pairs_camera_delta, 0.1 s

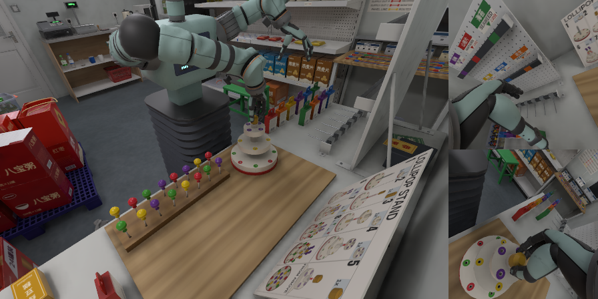R 109 -110 752, -10 90 43, 64 -28 72, 20, tips 12 21 104, 19 54 105, 3 53 105. L 250 -327 763, 7 79 61, -96 -12 26, 81, tips 13 10 103, 18 -89 104, 3 -90 105. Base. Camera 577, -7 -79 -61

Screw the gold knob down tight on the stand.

R: position x=-1 y=+1 z=-1 rotation rx=+1.9 ry=+22.3 rz=+16.7 grip=-15 thumb thumb_x=+6 thumb_y=+22 thumb_z=-7 index index_x=-2 index_y=-16 index_z=-6 middle middle_x=+1 middle_y=-5 middle_z=-2 | L: position x=+0 y=+0 z=+0 | base forward=+0 left=+0 turn_left=+0.0
